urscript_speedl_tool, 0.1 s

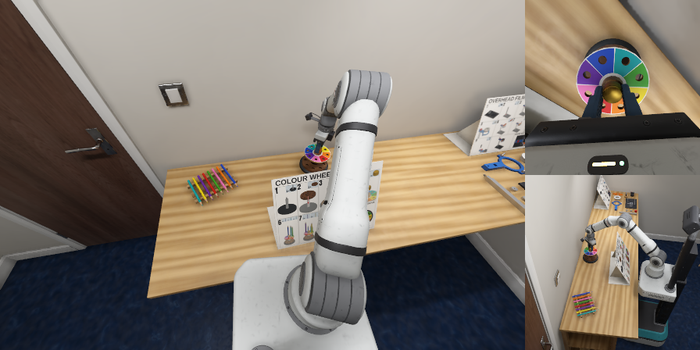R 274 657 687, -1 100 0, 54 0 84, 29. Base. Camera 784, 0 78 62, 100 0 0

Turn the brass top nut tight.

speedl(in_tool([0.000, 0.000, 0.000, 0.00, 0.00, 0.00]), a=5)
rq_move(208)
set_base([0.000, 0.000, 0.00])
